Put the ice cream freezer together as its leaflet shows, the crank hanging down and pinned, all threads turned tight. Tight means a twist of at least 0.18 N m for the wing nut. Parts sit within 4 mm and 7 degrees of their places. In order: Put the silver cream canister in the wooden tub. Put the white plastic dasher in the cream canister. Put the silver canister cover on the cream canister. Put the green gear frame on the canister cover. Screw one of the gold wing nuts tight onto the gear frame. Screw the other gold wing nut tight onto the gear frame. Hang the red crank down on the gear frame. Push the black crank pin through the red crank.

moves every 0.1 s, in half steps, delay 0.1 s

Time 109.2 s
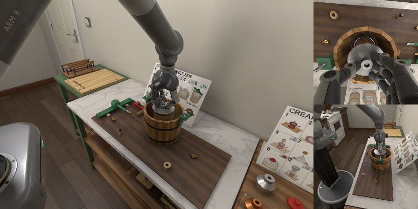C534 R515602403501600509425495565027t500476675i530520677m500526678r470520677e463479332

R503516505
R502516500
R500514498
R500510498
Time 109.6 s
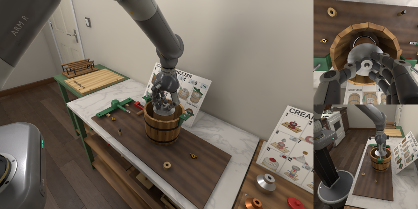C534 R515606403501600509425495565027t500476675i530520677m500526678r470520677e464480333

hold
hold
R500504500t500502500m500498499
Rt500499500m500499500
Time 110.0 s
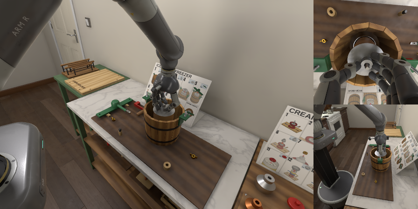C534 R515606403501600510425495565027t500476675i530520677m500526678r470520677e464480334

Rt500498500i500502500m500502500r500502500
R500500500500498500500t500497500i500503500m500503500r500503500
R498484500t500496500i500505500m500504500r500505500
R498466501500496500500t500499500i500501500m500501500r500501500
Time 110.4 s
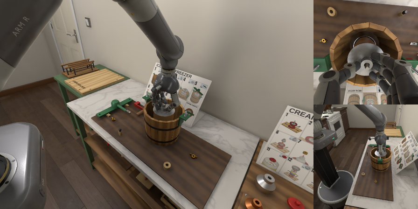C534 R515605403501600510424495565032t500473675i530523677m500529678r470522677e464480333

R490458506500474498500t500491501i500510501m500507500r500510501
R483458512499448498500t500483501i500518501m500515500r500518501
R477468517497434497500t500481501i500520501m500515500r500520501
R477476517497430495500i500514500r500514500
